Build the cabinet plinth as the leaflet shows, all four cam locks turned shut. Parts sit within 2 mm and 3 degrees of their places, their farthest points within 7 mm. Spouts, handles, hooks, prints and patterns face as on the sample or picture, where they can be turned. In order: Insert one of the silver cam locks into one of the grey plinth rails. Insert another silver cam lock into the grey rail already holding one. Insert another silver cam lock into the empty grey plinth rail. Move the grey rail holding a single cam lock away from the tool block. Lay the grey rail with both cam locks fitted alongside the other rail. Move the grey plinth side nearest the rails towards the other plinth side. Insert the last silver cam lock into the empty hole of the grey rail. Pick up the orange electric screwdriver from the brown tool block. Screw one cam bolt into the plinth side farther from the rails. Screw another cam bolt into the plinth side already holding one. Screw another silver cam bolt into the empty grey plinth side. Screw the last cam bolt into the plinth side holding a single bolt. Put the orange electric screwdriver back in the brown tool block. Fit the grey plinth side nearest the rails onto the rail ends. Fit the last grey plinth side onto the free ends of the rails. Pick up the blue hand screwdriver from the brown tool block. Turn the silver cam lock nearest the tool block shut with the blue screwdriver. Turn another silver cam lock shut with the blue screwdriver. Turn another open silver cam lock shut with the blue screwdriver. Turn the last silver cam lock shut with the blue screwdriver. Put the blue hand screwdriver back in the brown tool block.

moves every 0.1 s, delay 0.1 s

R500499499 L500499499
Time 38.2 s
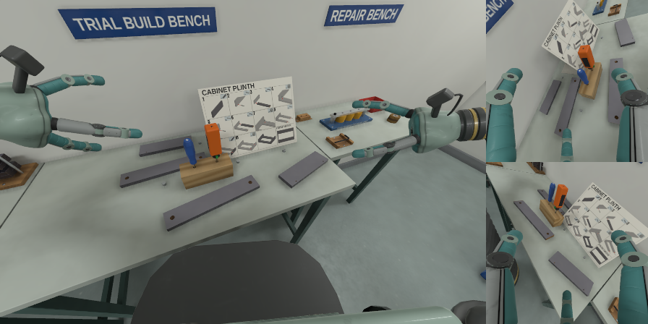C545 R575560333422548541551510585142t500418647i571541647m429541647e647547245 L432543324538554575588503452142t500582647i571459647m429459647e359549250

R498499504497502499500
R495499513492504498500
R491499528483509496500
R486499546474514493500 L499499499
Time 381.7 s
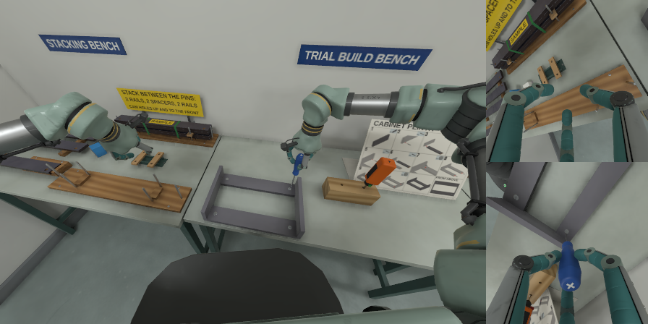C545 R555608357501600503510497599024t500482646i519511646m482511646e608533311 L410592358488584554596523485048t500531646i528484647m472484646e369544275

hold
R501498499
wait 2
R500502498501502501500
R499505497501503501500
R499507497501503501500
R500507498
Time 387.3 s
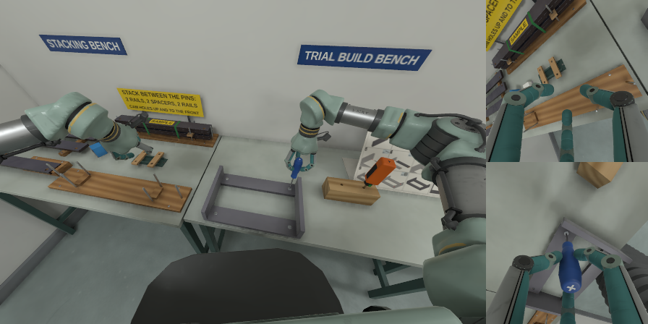C545 R555613358499600496479496402024t500483645i519509645m482513645e608551314 L410592358488584554596523485048t500531646i528484647m472484646e369544275

R502502499500519500500
R502502499500519500500i473498488
R502503498500519500500m520482487
R502503498500519500500
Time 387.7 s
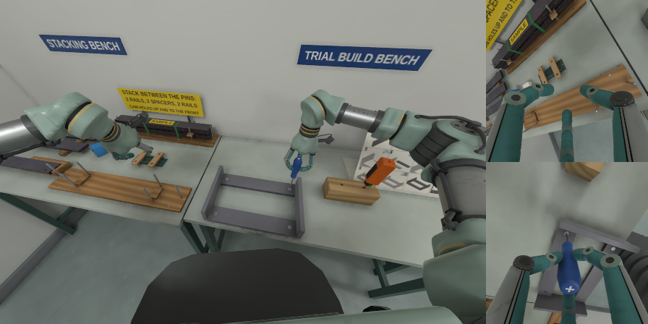C545 R555613358499600496461496408023t500484645i518507644m483515645e608552313 L410592358488584554596523485048t500531646i528484647m472484646e369544275

R502503498500519500500t501511495i474501488m519480487
R503502499500520500500
R501502499500519499500t501512494i475501489m519478486
R501502498500515499500t501513494i478497490m517478487
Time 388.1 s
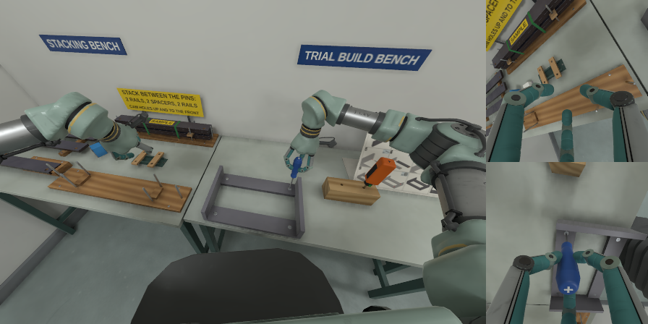C545 R555613358497600497441496419022t500483645i514511644m484515645e609553313 L410592358488584554596523485048t500531646i528484647m472484646e369544275

R501503497500510500500
R501499499500498500500
Rt501514493m515477487
hold
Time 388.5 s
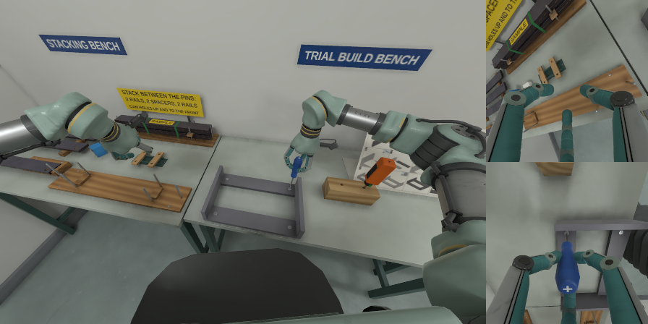C545 R555613358497600497435496424021t500482646i514511644m484514645e609553313 L410592358488584554596523485048t500531646i528484647m472484646e369544275

Rt501515493i480496490
hold
Ri484495491
Ri488493493
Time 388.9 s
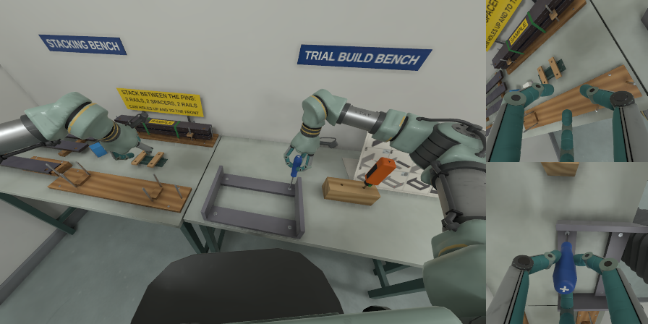C545 R555613359498600497437496422022t500482646i509513643m479510645e609553313 L410592358488584554596523485048t500531646i528484647m472484646e369544275

hold
Ri491491494m522484487
hold
R500501498500499500500t500516492i491491494m523484486
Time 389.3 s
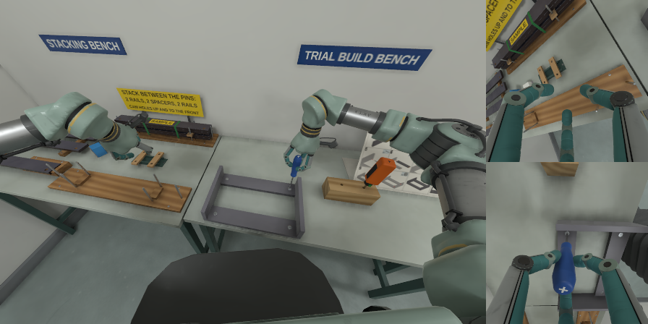C545 R555613359498600497437497422022t500481646i509513643m479509645e609553313 L410592358488584554596523485048t500531646i528484647m472484646e369544275

R500500498500493500500
R500499498500486500500i491490494
R500494499499483500500
R500489498499482500500t499517492i492489494
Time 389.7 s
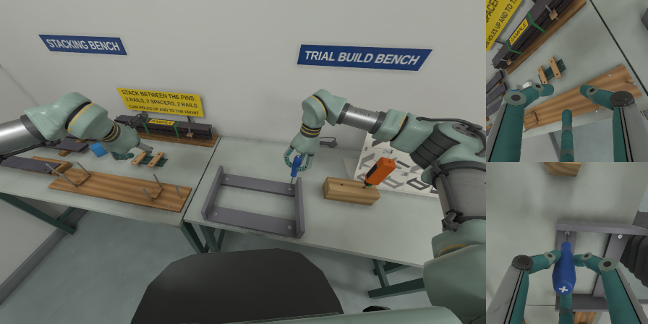C545 R555613358498600497444497417022t500481646i510512644m480510645e609552313 L410592358488584554596523485048t500531646i528484647m472484646e369544275

R500485493500481501500
R497485485500476500500
R495489473500465500500
R493493463500454500500
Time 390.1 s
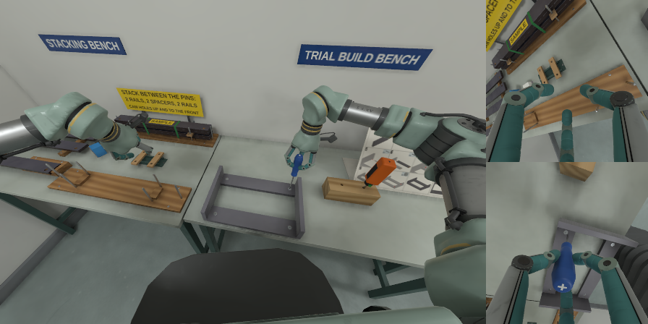C545 R554609356499600496464496407021t500480647i511510644m481510645e609549312 L410592358488584554596523485048t500531646i528484647m472484646e369544274

R491496455500443500500t499518491i491490494
R490498449500437500500
R488499448499433500500t499519491i492489494
R489499446499432500500t499519491
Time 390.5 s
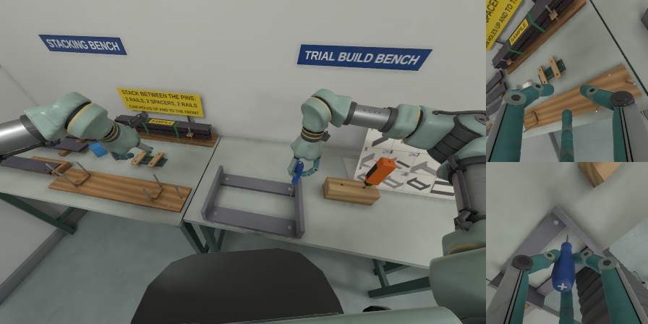C545 R552608344501600497516496401021t500480647i512509644m482510645e612546310 L410592358488584554596523485048t500531646i528484647m472484646e369544275

R489499446499432500500t499519491i492490494
R490499446499433501500t499519490m518483487
R490500448499436500500t499519490
R491499453499441500500t499520490i491491494
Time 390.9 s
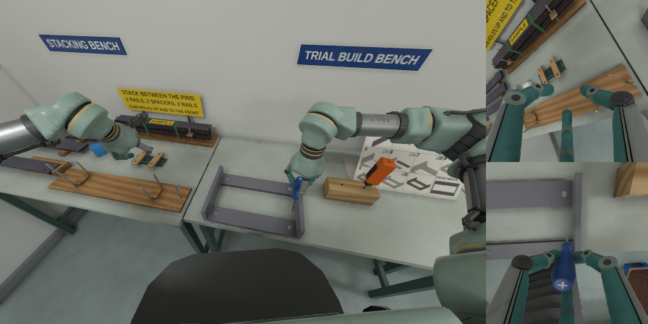C545 R548608328504600498579496439021t500479647i514508645m483510645e613543309 L410592358488584554596523485048t500531646i528484647m472484646e369544275

R493500462499452500500t499520490i492491494
R495499472499465500500t499520490
R497499483499479500500t499520490
Rt499520490i493491495
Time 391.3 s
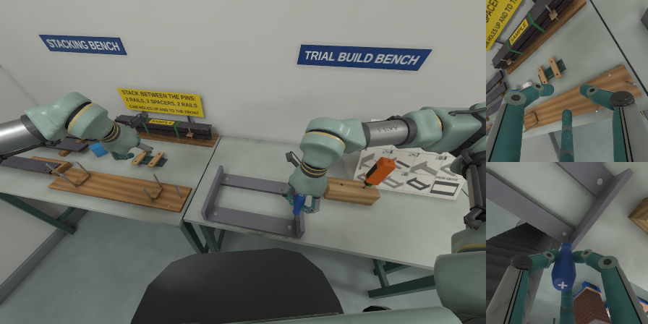C545 R546608315505600500600495492021t500479647i514508645m483510644e612540309 L410592358488584554596523485048t500531646i528484647m472484646e369544275

Rt499520490m516482488
Rt499520490
Rt499520490
R500499499t499520490i493491496
Rt499520490i494491496
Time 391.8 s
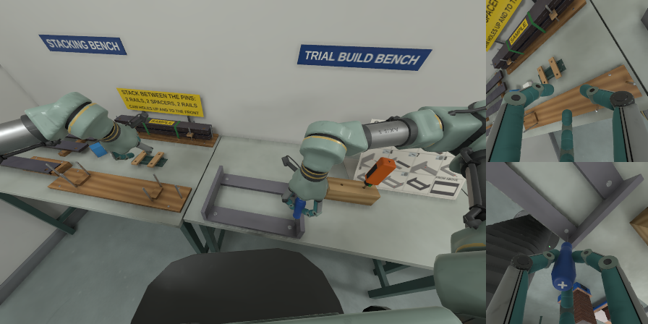C545 R545608313505600499600495501021t500479647i514508645m484510644e612540309 L410592358488584554596523485048t500531646i528484647m472484646e369544275

Rt499520490
Rt499521489
Rt499521489m515482488
Rt499521489
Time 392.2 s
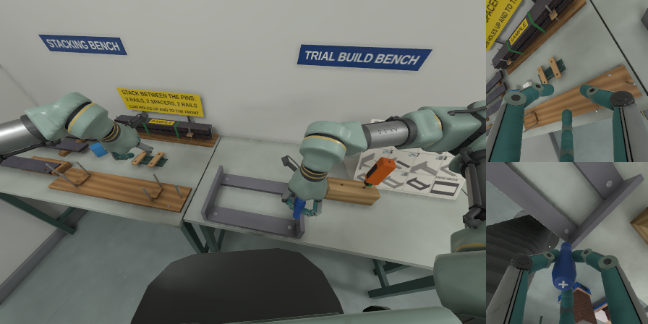C545 R545609313505600499600495500021t500479647i515508645m484510644e612540310 L410592358488584554596523485048t500531646i528484647m472484646e369544275

Rt499521489
R502499499500497501500t499521489
R501499499500491501500t499521489i494491495
R502499499500481502500t499521489i494491496m514482489
R502498500500469503500t499521489
R503498501499458504500t499521489
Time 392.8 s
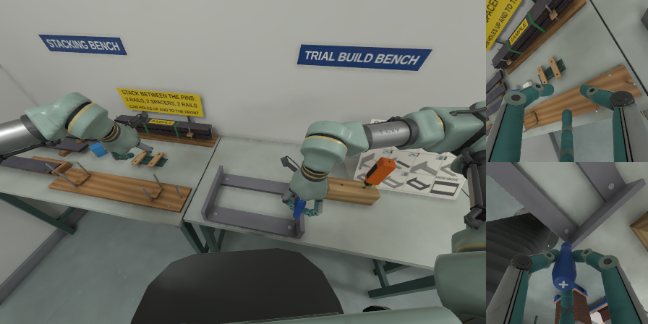C545 R545609313504600499599497512021t500479647i515508645m484509644e613539309 L410592358488584554596523485048t500531646i528484647m472484646e369544275

R503498501499449504500t499521489i494491496
R503499501499446504500t499521489
R503499501499447504500t499521489
R503498501499455503500t499521489
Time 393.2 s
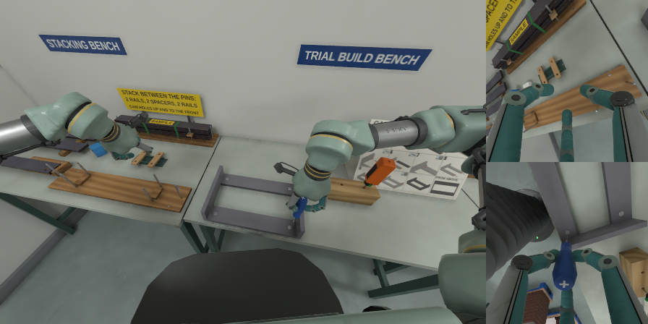C545 R546609314500600499579501561021t500480647i516508645m484509644e615537306 L410592358488584554596523485048t500531646i528484647m472484646e369544275

R503498501499465503500t499521489i494490496
R502499501499477502500t499521489
Rt499521489
Rt499521489
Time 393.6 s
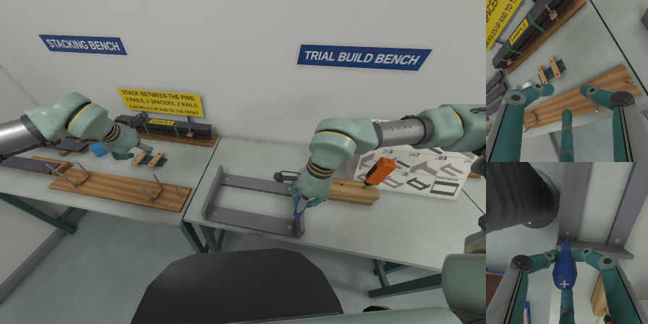C545 R547609314497600497550504586021t500480647i516507645m484509644e617537305 L410592358488584554596523485048t500531646i528484647m472484646e369544275

Rt499521489i493491495
R500498498501499500500t499521489m513483490
Rt499521489
Rt499521488
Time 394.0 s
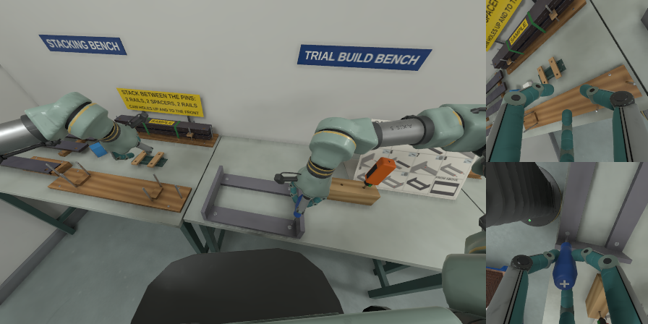C545 R547609314497600497548504588021t500480647i516507645m484509644e617536305 L410592358488584554596523485048t500531646i528484647m472484646e369544275

R500499499500500500500t499521488
Rt499521488
Rt499521489
Rt499521489
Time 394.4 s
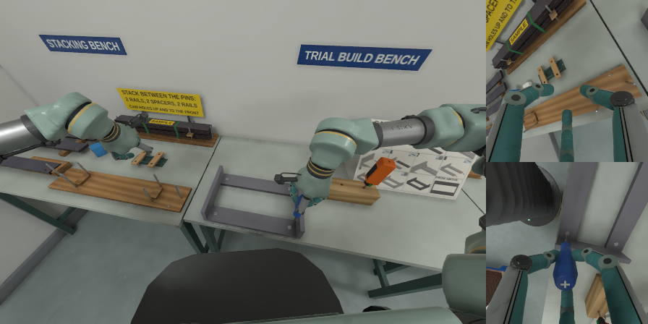C545 R547609314497600497548504588021t500480646i516507645m484509644e616536305 L410592358488584554596523485048t500531646i528484647m472484646e369544275

Rt499521489
Rt499521489
R500499498501503500500t499521489m512483490
R500500499501506500500t499521489
R500501499502510500500t499521489
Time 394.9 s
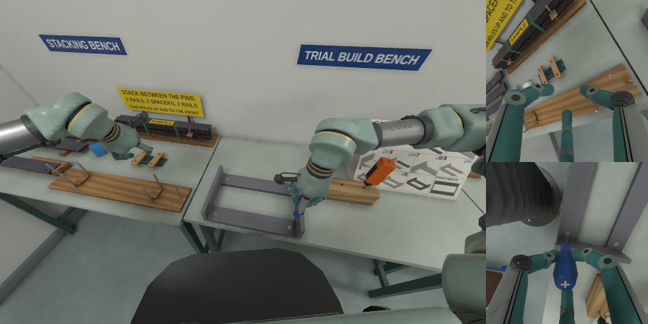C545 R546609314497600498550503587021t500480646i516507645m484509644e616537305 L410592358488584554596523485048t500531646i528484647m472484646e369544275

R499502498503512500500t499521489
R499504497503511500500t499521489
R500505498502508500500t499522489
R500506498t499522489m512483491
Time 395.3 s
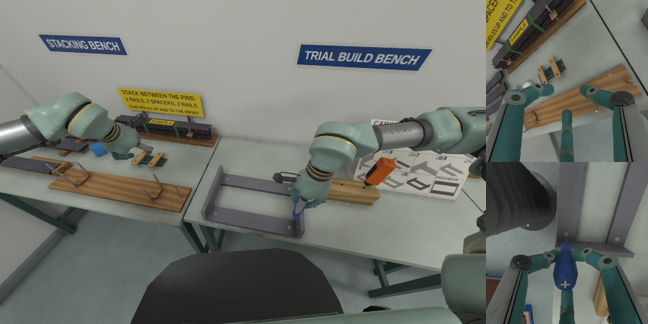C545 R546610314497600501560501580021t500480646i516507645m484509644e616538305 L410592358488584554596523485048t500531646i528484647m472484646e369544275

R501506499t499522489
R500506499t499522489
R500505499t499522489
R500503499t499522489
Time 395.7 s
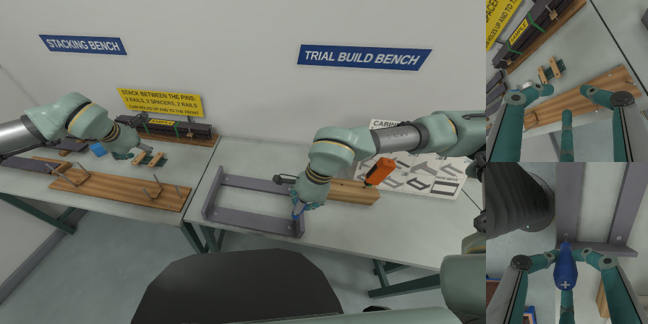C545 R546612314497600501561501579021t500480646i516507645m484509645e616539306 L410592358488584554596523485048t500531646i528484647m472484646e369544275

Rt499522489
Rt499522489
Rt499522489
Rt499522489
Rt499522489
R500500499500506500500t499522489
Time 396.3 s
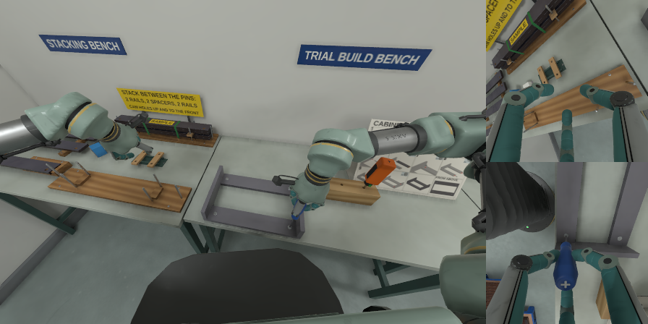C545 R546613314497600501561501579021t500480646i516507645m484509645e616540306 L410592358488584554596523485048t500531646i528484647m472484646e369544275

R501503499500517500500t499522489
R501505499500530500500t499522489i493490495
R501506499500543500500t499522488
R502507498500552500500
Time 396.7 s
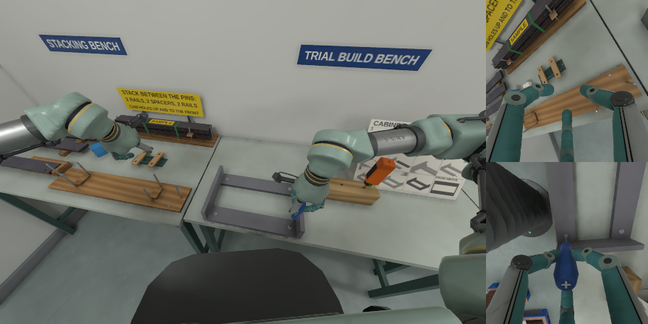C545 R546613315498600502579501561021t500480646i517507645m485509644e616542306 L410592358488584554596523485048t500531646i528484647m472484646e369544275

R502506497500557500500
R502504498499559499500t499521489i491491494
R501504498499559499500
R502504499499559500500
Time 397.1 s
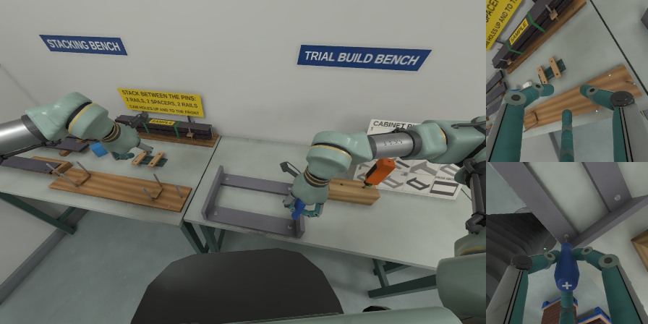C545 R546614314499600503599501511021t500481645i518506645m485509644e617545307 L410592359488584554596523485048t500531646i528484647m472484646e369544275

R502504497500559500500
R503504497500559500500
R501504496500559499500t499520489i489492495m511483491
R501504497500560499500
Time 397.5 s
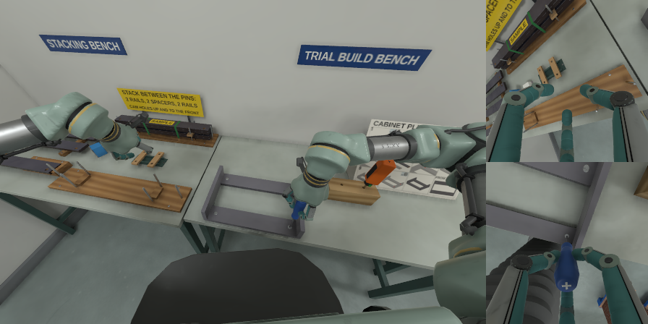C545 R546614314500600503582501443021t500481645i518507645m485509644e616551307 L410592359488584554596523485048t500531646i528484647m472484646e369544275

R501504498499560500500
R501503498499560500500
R501503498499559500500
R501503497500559500500
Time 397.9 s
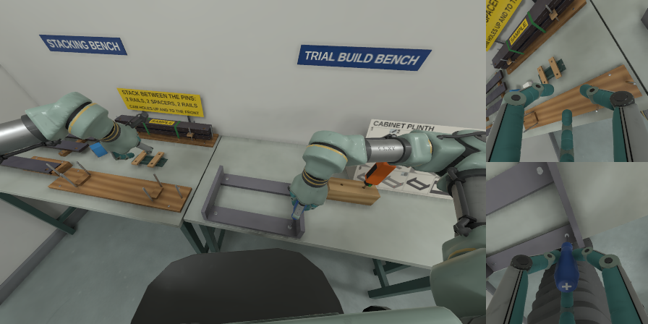C545 R546614314502600502538501408021t500481645i518507645m484509644e616554308 L410592359488584554596523485048t500531646i528484647m472484646e369544275

R501503497500559500500
R500503497500559500500
R500503498499559500500
R500502499499553500500
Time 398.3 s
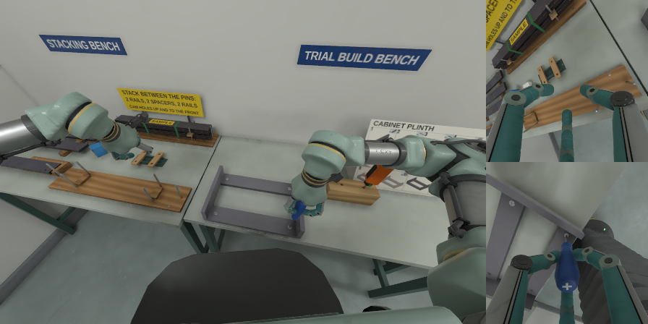C545 R546614313502600501468501405021t500481645i517507645m484509644e615560308 L410592358488584554596523485048t500531646i528484647m472484646e369544275

R500502499499545500500
R501502499499530500500t499520490i488492494
R501503499499517500500
hold
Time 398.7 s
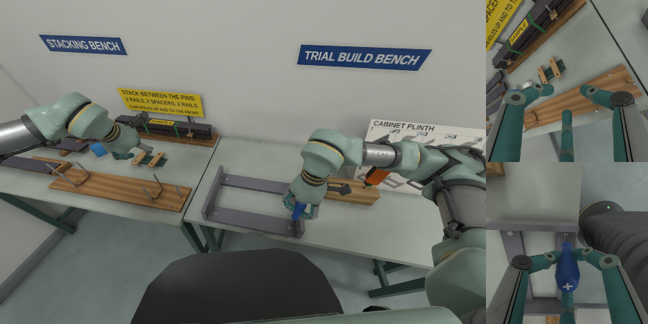C545 R546614313502600499435500424021t500482645i518507645m485510644e614563308 L410592358488584554596523485048t500531646i528484647m472484646e369544275

hold
hold
hold
R501502498500502500500t499520490i486493494m511482491
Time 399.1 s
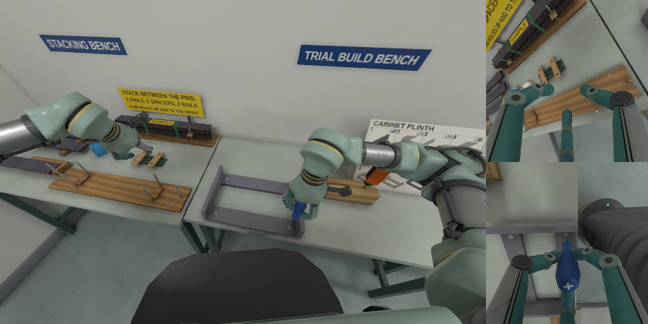C545 R546614314502600499433500426021t500482645i518507645m485510644e614564308 L410592358488584554596523485048t500531646i528484647m472484646e369544275

R501502498500505500500
R501502498500509500500
R500502498500513500500
R500502498500517500500i484494493m511481491
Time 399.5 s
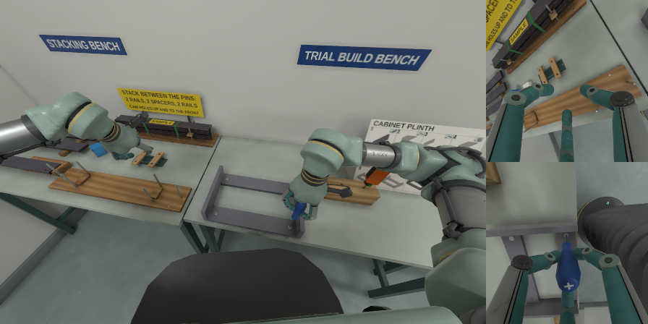C545 R546614313502600499429501430021t500482645i519506646m485510644e614564308 L410592358488584554596523485048t500531646i528484647m472484646e369544275

R500503498500519500500
R501502499500519500500
R501502499500520500500i482496492m509480491
R501502499500518500500i480497492
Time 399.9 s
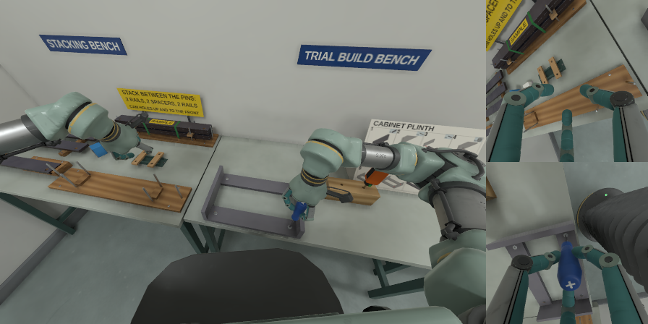C545 R546614313502600499417501444021t500482645i521505646m487511644e614566308 L410592358488584554596523485048t500531646i528484647m472484646e369544275

R501499499500499500500
Ri478498491m508479490
hold
Rt500519490i482492491m513483490
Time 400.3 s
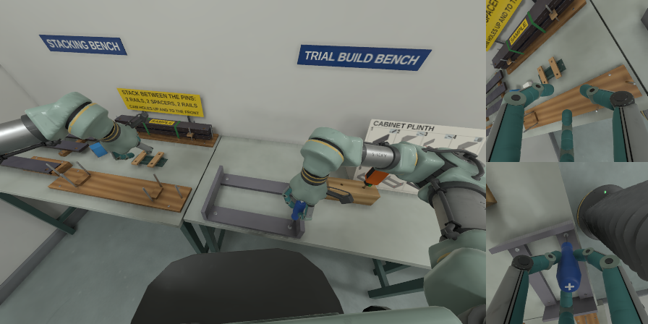C545 R546613313502600499416501446021t500484645i513512645m478505645e614566308 L410592358488584554596523485048t500531646i528484647m472484646e369544275

Rt500518490i489487492m519488489
Ri492484493m522491489
Ri493483493m523492489
hold
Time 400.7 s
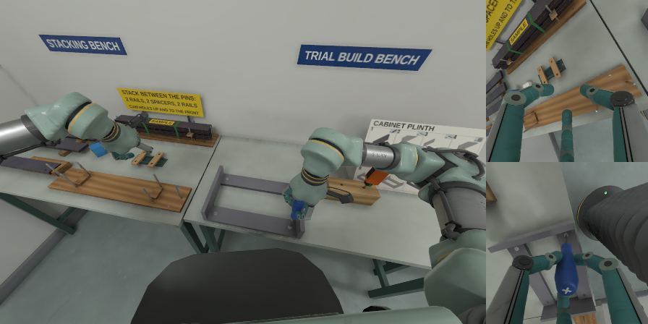C545 R546613313502600499416501446021t500484645i512512645m478504645e614566308 L410592358488584554596523485048t500531646i528484647m472484646e369544275

hold
hold
R501500499500492500500t499517491i488485491m520490489
R501499499500485500500
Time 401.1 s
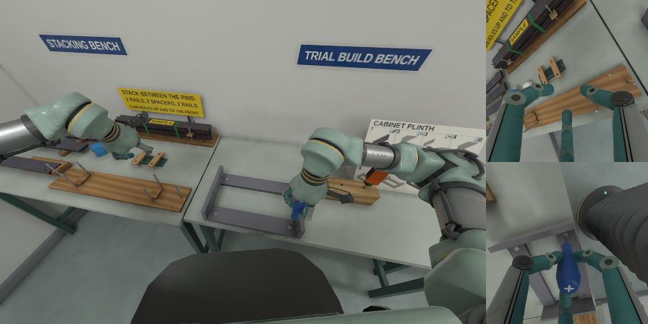C545 R546613313502600499417501445021t500484645i516510645m481507645e614566308 L410592358488584554596523485048t500531646i528484647m472484646e369544275

R501494499500482500500
R500489499500482500500
R495486500500481500500
R487486501500477500500t499517490i484487490
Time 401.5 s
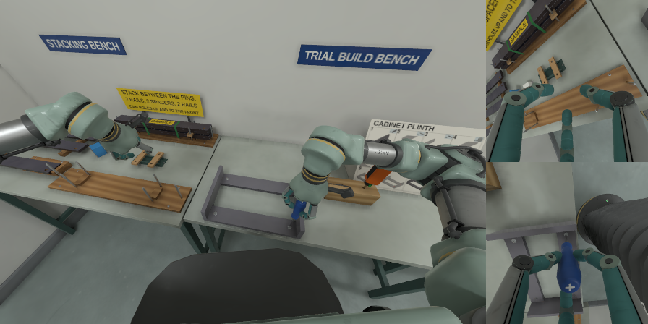C545 R546611313502600499427501431021t500483645i517509646m482508645e614564308 L410592358488584554596523485048t500531646i528484647m472484646e369544275

R474489504499466500500t499517491
R464493506499454500500t499517491
R456497508499443500500t499518491m519489490
R452498508499437500500t499518491
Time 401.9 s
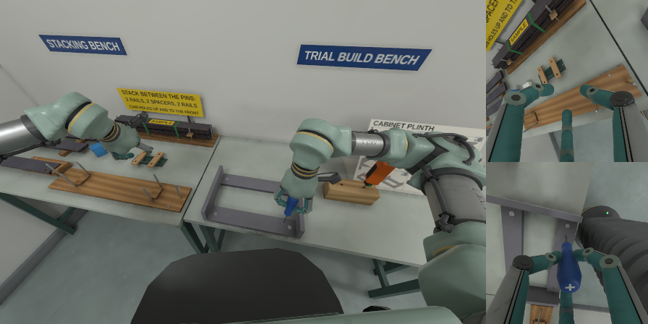C545 R536609315502600499467500406021t500483645i517509646m482509645e604558316 L410592358488584554596523485048t500531646i528484647m472484646e369544275

R450499509498433500500t499518491
R450499509498432500500t499518490
R451499509498432500500t499517490
R454498507499432501500t499517490m519489489
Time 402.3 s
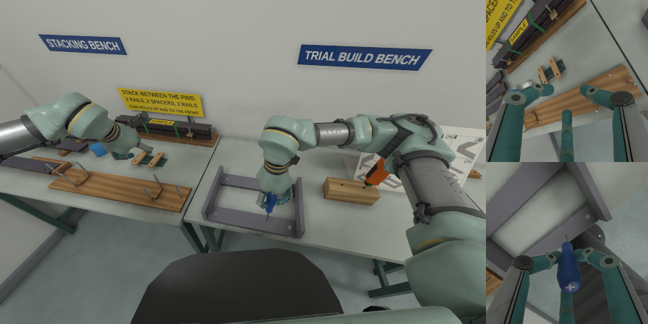C545 R522609318504600499530498405021t500483645i517509646m482509645e592553322 L410592358488584554596523485048t500531646i528484647m472484646e369544275

R455498507499432501500t499517490i483487489
R456499507499432501500t499517491
R455499508498432500500
R456499508498431500500
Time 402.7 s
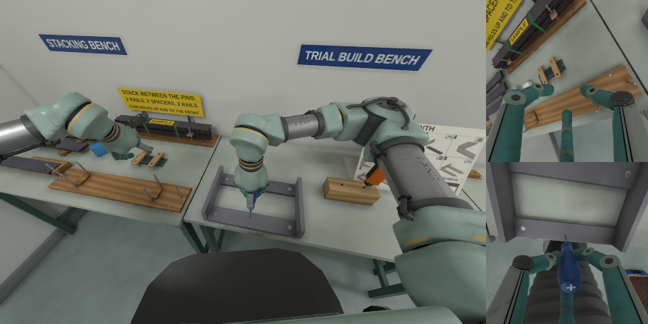C545 R507609321504600500587496451021t500484645i518509646m483509645e576546327 L410592358488584554596523485048t500531646i528484647m472484646e369544275

R455499508498431500500e454485504
R457499507499431501500e456489502
R457499508499432501500
R456499507499432500500t499516491i482487489
